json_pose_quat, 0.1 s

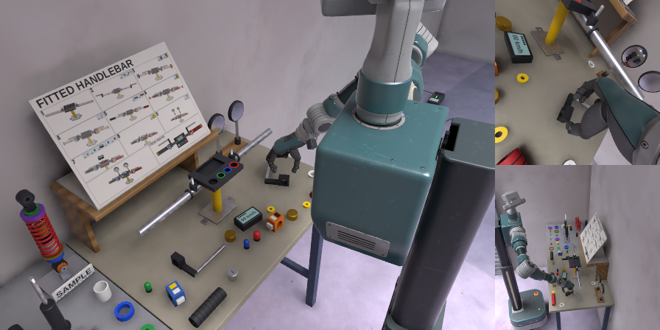R 376 -405 70, 0 0 -100, 95 30 -1, 48, tips 15 15 124, 24 79 125, 6 79 125, -10 40 66, -22 39 60. Base. Camera -35 569 924, 39 -68 -62, -88 -47 -3
{"arm": {"position": [0.376, -0.405, 0.070], "rotation": [0.000, -0.592, -0.806, 0.003], "gripper": 0.048, "thumb": [0.015, 0.015, 0.124], "index": [0.024, 0.079, 0.125], "middle": [0.006, 0.079, 0.125], "ring": [-0.010, 0.040, 0.066], "little": [-0.022, 0.039, 0.060]}, "base": [0.000, 0.000, 0.000]}

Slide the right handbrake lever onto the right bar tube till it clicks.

{"arm": {"little": [-0.021, 0.039, 0.060]}}
